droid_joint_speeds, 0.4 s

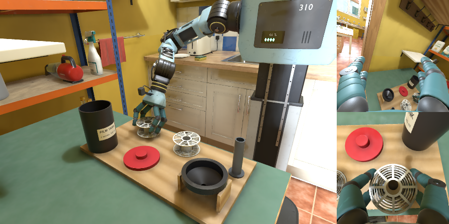R joints -45 64 19 129 35 -56 136, 403 -390 53, 53 -9 -84, -16 -99 0, 67, tips 19 -41 132, 19 42 131, -19 41 131, -19 -39 132. L joints 44 44 -8 134 -116 63 -51, 486 122 507, 75 -65 -7, -59 -72 35, 112, tips 19 66 131, 19 -66 131, -19 -66 131, -19 66 131. Torso joints 772. Base. Camera 921 17 410, -78 -47 -42, -50 87 -5

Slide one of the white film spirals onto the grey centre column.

[0.44, 0.45, -0.33, 0.20, 0.07, -0.14, 0.37, 0.53, 0.000, 0.000, 0.000, 0.000, 0.000, 0.000, 0.000, -0.003, 0.000, 0.000, 0.000, 0.000, 0.00, 0.00, -0.01, -0.01, 0.00, 0.00, -0.01, 0.00, 0.000, 0.000, 0.000, 0.000, 0.000, 0.000, 0.000, 0.000, 0.000, 0.000, 0.000, 0.000, 0.000, 0.000, 0.000, 0.000]
